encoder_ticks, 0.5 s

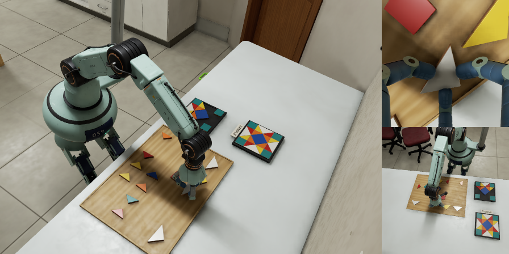R joints -4 39 75 -2 55 -17, 577 35 36, 0 -1 -100, 93 37 -1, 28, tips 0 -22 132, 19 11 132, -19 11 132. Torso joints 175. Base. Camera 987 -475 1036, -45 53 -72, 70 71 8
2007,2492,2899,2031,2679,1850,28,0,-22,132,19,11,132,-19,11,132,175,0,0,2048

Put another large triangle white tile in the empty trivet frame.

1887,2382,3106,2002,2589,1683,14,0,-16,129,11,7,127,-12,7,127,175,0,0,2048
